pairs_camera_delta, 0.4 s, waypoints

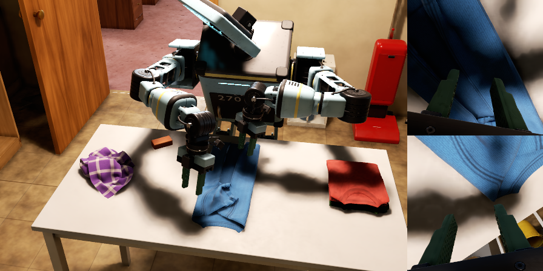R -36 159 1373, -12 93 34, 74 31 -59, 47. L 147 47 1565, -12 87 48, 56 46 -69, 40. Base. Camera 1813, -1 -83 -56

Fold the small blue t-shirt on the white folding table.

R: position x=-2 y=-30 z=+35 rotation rx=+1.9 ry=-16.4 rz=-13.3 | L: position x=+34 y=-15 z=+10 rotation rx=+1.7 ry=+6.1 rz=+4.9 | base forward=+0 left=+0 turn_left=+0.0
